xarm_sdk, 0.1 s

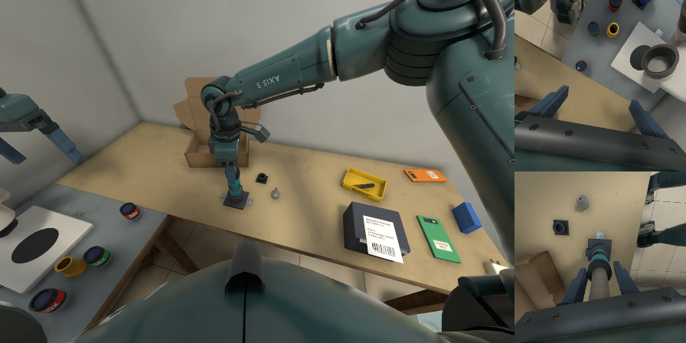R 449 49 135, -1 0 -100, -100 3 1, 47. L 408 431 243, 0 0 -100, 0 100 0, 110. Base. Head -3 46. Camera 110 -4 480, 70 -3 -72, -5 -100 0
right.set_servo_cartesian([449.0, 48.8, 134.7, 179.5, -0.1, -91.8])
right.set_gripper_position(363)
left.set_servo_cartesian([407.9, 430.6, 242.9, 179.9, 0.0, 180.0])
left.set_gripper_position(850)
base.move(0.0, 0.0, 0.0)
head.move(-2.8, 45.7)

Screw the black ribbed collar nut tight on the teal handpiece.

right.set_servo_cartesian([449.0, 48.7, 134.7, 179.6, 0.4, -68.3])
right.set_gripper_position(417)
left.set_servo_cartesian([408.0, 430.6, 242.9, 179.9, 0.0, 180.0])
base.move(0.2, 0.0, 0.0)
